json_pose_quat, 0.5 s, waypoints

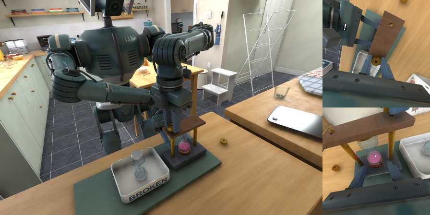R 501 90 47, 84 7 -55, 8 -100 0, 61. L 536 49 160, -1 0 -100, 97 25 0, 26. Base. Camera 875 -125 437, -80 34 -49, 42 90 -7
{"right": {"position": [0.501, 0.090, 0.047], "rotation": [0.019, -0.878, -0.035, -0.476], "gripper": 0.061}, "left": {"position": [0.536, 0.049, 0.160], "rotation": [0.003, -0.614, -0.789, 0.001], "gripper": 0.026}, "base": [0.000, 0.000, 0.000]}

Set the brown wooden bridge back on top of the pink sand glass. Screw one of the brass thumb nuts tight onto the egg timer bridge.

{"right": {"position": [0.501, 0.089, 0.040], "rotation": [0.019, -0.883, -0.041, -0.467]}, "left": {"position": [0.538, 0.048, 0.159], "rotation": [-0.001, -0.940, -0.342, 0.004], "gripper": 0.022}}
